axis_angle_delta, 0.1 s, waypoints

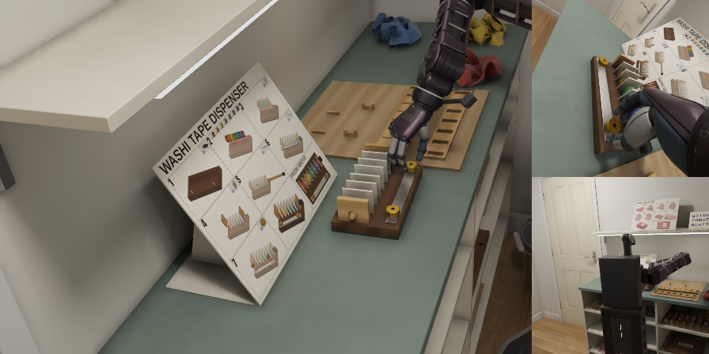R 431 -13 55, 1 -1 -100, 71 70 0, 31, tips 12 17 104, 21 61 105, 5 61 105, -8 34 49, -18 34 44. Base. Camera 306 1163 785, 30 -79 -53, -95 -27 -14

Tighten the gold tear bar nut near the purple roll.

position: 0.0 -0.1 3.6; rotation: -0.14 -0.95 0.27 0.1; gripper: 3.2; thumb: 0.0 0.0 0.0; index: 0.0 0.0 0.0; middle: 0.0 0.1 0.0; ring: 0.0 0.0 0.4; little: 0.0 0.0 0.4
base: 0.1 0.0 0.0
